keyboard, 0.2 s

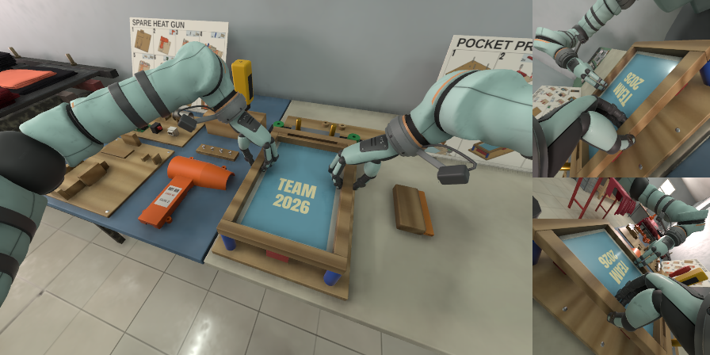R 155 304 263, 1 100 2, -94 1 34, 15, tips 13 26 104, 19 53 105, 5 53 106. L -24 305 327, 1 100 3, -94 0 34, 15, tips 13 -26 104, 20 -54 106, 6 -54 106. Base. Head 4 32. Camera 1252, -1 73 68, 100 2 0

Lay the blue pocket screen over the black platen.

R> f3 x15 thumb 2 0 0 L> a1 f3 s1 x15
